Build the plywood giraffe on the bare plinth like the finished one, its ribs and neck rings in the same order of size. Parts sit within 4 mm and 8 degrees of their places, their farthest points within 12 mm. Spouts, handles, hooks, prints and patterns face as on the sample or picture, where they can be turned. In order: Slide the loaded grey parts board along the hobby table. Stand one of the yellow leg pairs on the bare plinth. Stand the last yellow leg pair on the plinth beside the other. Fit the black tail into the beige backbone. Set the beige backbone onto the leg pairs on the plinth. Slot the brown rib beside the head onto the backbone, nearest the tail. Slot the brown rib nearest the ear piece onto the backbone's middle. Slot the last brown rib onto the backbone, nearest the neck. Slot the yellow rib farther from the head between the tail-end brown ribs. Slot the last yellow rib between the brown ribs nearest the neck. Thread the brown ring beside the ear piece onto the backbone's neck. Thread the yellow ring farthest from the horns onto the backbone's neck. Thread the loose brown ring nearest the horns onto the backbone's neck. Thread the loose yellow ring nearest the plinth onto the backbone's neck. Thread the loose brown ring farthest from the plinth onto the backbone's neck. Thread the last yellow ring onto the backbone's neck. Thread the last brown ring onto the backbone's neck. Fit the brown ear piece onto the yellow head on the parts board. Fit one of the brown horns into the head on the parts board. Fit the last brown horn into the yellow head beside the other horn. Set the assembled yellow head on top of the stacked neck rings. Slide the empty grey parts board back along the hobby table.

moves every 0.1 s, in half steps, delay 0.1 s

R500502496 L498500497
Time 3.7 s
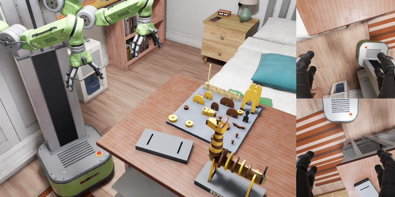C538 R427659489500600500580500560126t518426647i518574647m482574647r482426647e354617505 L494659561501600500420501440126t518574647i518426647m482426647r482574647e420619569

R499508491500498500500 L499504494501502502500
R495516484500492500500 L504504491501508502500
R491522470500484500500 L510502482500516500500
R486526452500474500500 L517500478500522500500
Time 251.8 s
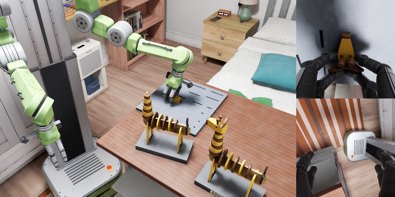C538 R403689419486597518439477576126t518426647i518574647m482574647r482426647e362618466 L524703515482598511448500415025t518520646i518480646m482493642r482506642e460624530

Lt500470484i500542475m500533477r500467477
Lt500471485i500539477m500529480r500471480
Li500539478m500529481r500471481
L496498500t500473487
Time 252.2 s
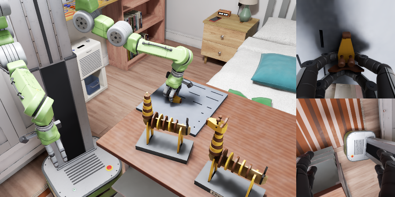C538 R403689419486597518439477576126t518426647i518574647m482574647r482426647e362618466 L524703515482598511448500415023t518520645i518481645m482495642r482504642e460624530

L496486500m500528482r500472482
L495468498i500539479
L497450490499506498500i500538479r500473482
L501438481497512499500t500474488i500538480m500527483e528484496
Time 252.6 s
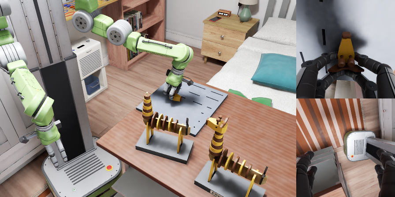C538 R403689419486597518439477576126t518426647i518574647m482574647r482426647e362618466 L524699515482598511447500415023t518520645i518481645m482494643r482504642e459622530

L509444463496522500500e540486489
L514456447493530499500i500537480r500474483e547486481
L514466439493536499500e547488478
L513468442493538499500e546490479
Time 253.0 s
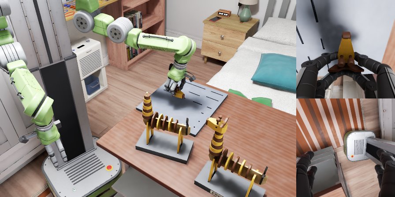C538 R403689419486597518439477576126t518426647i518574647m482574647r482426647e362618466 L527688506485598510433497426023t518520645i518481646m482494643r482504642e461618528

L509468447493538499500e542492481
L506468449492538498500t500475489i500537481m500526484r500475484
L500470452492538498500
L499470453492538498500
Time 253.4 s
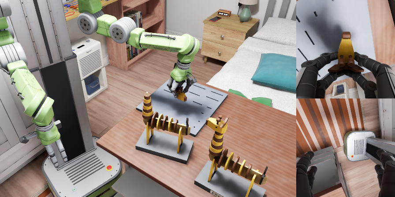C538 R403689419486597518439477576126t518426647i518574647m482574647r482426647e362619466 L530681495488599508415494448023t518520645i518481646m482494643r482504642e464616523

L496470456493538499500
L495470459495538498500i500536481
L492470461494538497500i500535482m500525485r500475485
L488470463494538497500t500475489r500476485
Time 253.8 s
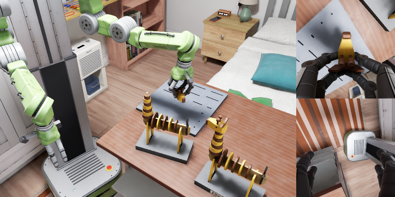C538 R403689419486597518439477576126t518426647i518574647m482574647r482426647e362619466 L531675485492599507403494475023t518520646i518481646m482494643r482504642e465614519

L487470464494538497500
L484470468495538498500
L482470469496538497500
L483470470496538497500
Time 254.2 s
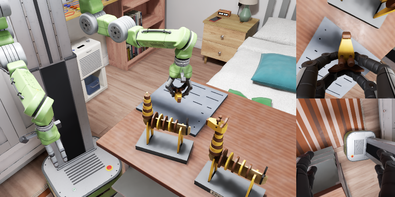C538 R403689419486597518439477576126t518426647i518574647m482574647r482426647e362619466 L529668478495600504400495503023t518520646i518481646m482494643r482504642e464612516

L482470471496538497500
L478470473495538496500
Re506496503 L476472474497538495500e509508500
L475470475498538497500
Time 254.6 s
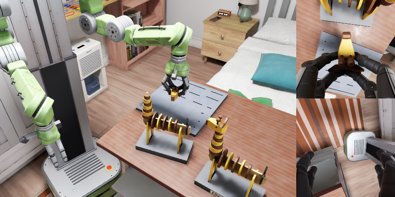C538 R403689419486597518439477576126t518426647i518574647m482574647r482426647e362619466 L526662472499600502405499532023t518520646i518481646m482494643r482504642e462611515

L473470476498538497500
L473470476498538497500
L474472478498540497500
L474470478500538496500
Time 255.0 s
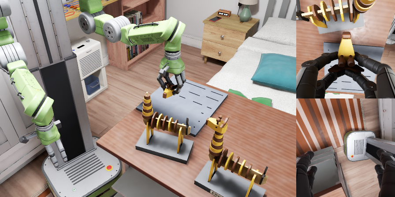C538 R403689419486597518439477576126t518426647i518574647m482574647r482426647e362619466 L521655467502600500418502557023t518520646i518481646m482494643r482504642e459611513

L472470479500538496500
L472470479500538496500
L472472479500538496500
L472472479500538496500
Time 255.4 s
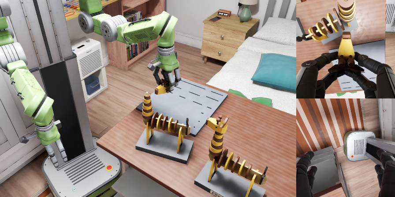C538 R403689419486597518439477576126t518426647i518574647m482574647r482426647e362619466 L516649462506600499438505578023t518520646i518481646m482494643r482504642e457610512

L470472480502538495500
L472472479502538495500
L472472479502538495500
L473472476502538495500
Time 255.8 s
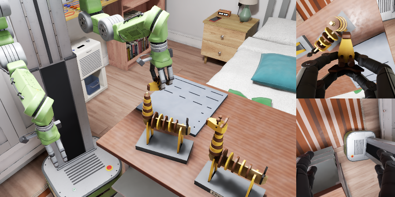C538 R403689419486597518439477576126t518426647i518574647m482574647r482426647e362619466 L511643458510599497463507593023t518520646i518481646m482494643r482504642e454609511

Re506496503 L473476476502538495500e511508499
L476478477502538495500
L476482477503538494500
L475486475503536494500
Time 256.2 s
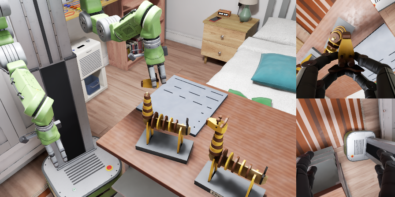C538 R403689419486597518439477576126t518426647i518574647m482574647r482426647e362619466 L506637453513599495491507599023t518520646i518481646m482494643r482504642e453609509

L476490474503536494500
L479494475503536494500
L481496474503534494500
L484498475503532494500e513504502
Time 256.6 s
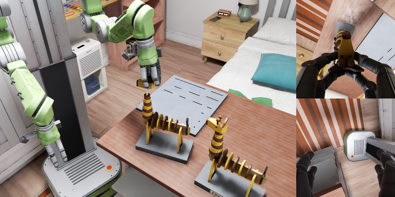C538 R403689419486597518439477576126t518426647i518574647m482574647r482426647e362619466 L503635448516599493515504599023t518520646i518481646m482494643r482504642e451609506

L487498477503526494500e512500505
L490498483503520496500t500476489i500534483m500524485e515502506
L491500489501514497500e514504508
L493498492501508497500
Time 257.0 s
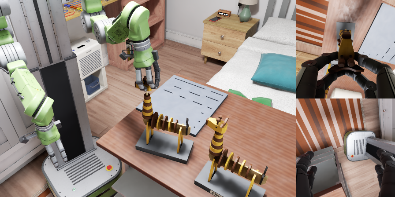C538 R403689419486597518439477576126t518426647i518574647m482574647r482426647e362618466 L500635444519598492535501594023t518520646i518481646m482494643r482504642e450609504

hold
L497500499500502500500
hold
hold
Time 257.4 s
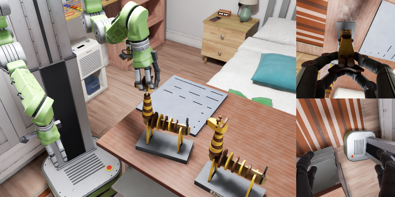C538 R403689419486597518439477576126t518426647i518574647m482574647r482426647e362618466 L500635443519598492538500592023t518520646i518481646m482494643r482504642e450609504

L496508497503502501500
L495516496
L496518497
Re506500503 L497516499e512506518
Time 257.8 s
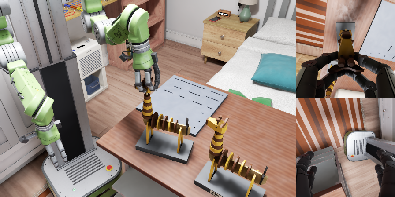C538 R403689419486597518439477576126t518426647i518574647m482574647r482426647e362618466 L500637443519598493539499592023t518520646i518481646m482494643r482504642e450609503

L497512499
L496508500
L495506498
L496504497
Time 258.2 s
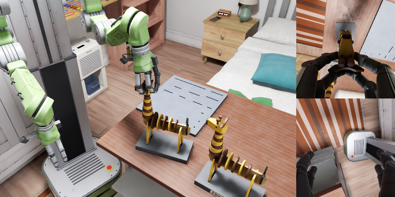C538 R403689419486597518439477576126t518426647i518574647m482574647r482426647e362619466 L500639443519598493539500592023t518520646i518481646m482494643r482504642e449610504

hold
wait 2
L497502499
hold
L497506499
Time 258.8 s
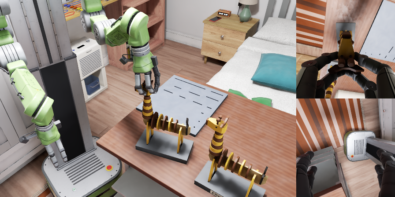C538 R403689419486597518439477576126t518426647i518574647m482574647r482426647e362619466 L500639443519598493539500592023t518520646i518481646m482494643r482504642e449610504

L496508497
L495512498
L495514498
L496516500
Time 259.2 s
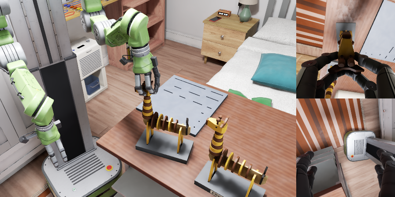C538 R403689419486597518439477576126t518426647i518574647m482574647r482426647e362619466 L500640443519598492539500592023t518520645i518481646m482494643r482504642e449611504

L496518497
L496520497
L497518499t500475488i500535482m500525484
L497516499
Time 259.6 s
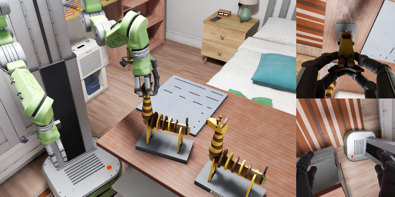C538 R403689419486597518439477576126t518426647i518574647m482574647r482426647e362619466 L499642443519598492539500592023t518520645i518481646m482494643r482504642e449612505

Li500536482m500526484r500475484
L497514499
Lt500475488i500537481m500527483r500474483
hold
Lt500487495i500520492m500515492r500486492
L497512499t501500500i500501500m500501500r500499500
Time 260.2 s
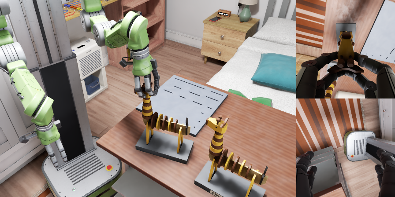C538 R403689419486597518439477576126t518426647i518574647m482574647r482426647e362619466 L499642443519598492539500592023t518519645i518481646m482494643r482504642e449612505

Lt500501500i500499500m500499500r500501500
Lt500501500i500499500m500499500r500501500
Lt500501500i500499500m500499500r500501500
Lt500502500i500498500m500498500r500502500
